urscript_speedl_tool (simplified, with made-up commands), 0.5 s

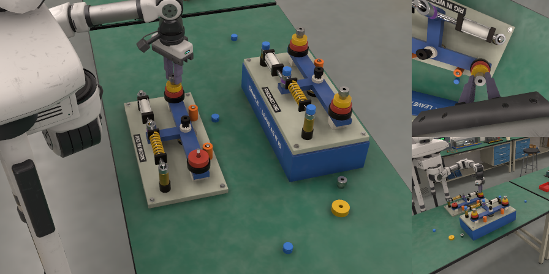R -93 912 1244, 0 100 0, -73 0 69, 23. Base. Camera 1837, 0 67 74, 100 1 0

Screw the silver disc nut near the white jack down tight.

speedl(in_tool([0.000, -0.001, 0.000, 0.01, 0.00, -1.05]), a=5)
rq_move(177)
set_base([0.000, 0.000, 0.000])
